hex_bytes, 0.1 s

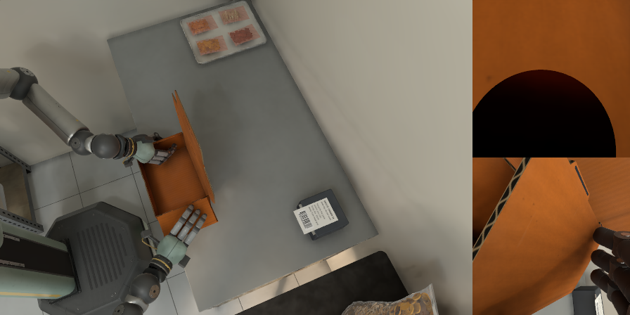R -133 1074 234, 44 32 84, 37 -92 15, 79, tips 0 -50 144, 23 47 146, 0 46 147, -23 47 146. L -228 1134 488, 64 72 27, -40 2 92, 4, tips 0 20 144, 23 -3 145, 0 -1 145, -23 1 144. Base. Camera 1929, 0 93 37, 100 0 0

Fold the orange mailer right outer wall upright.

7E58017F37E37DD8657E6800800800800800800800800800800800800800800800800800800FFF800800800800800800800800800800800800800800800
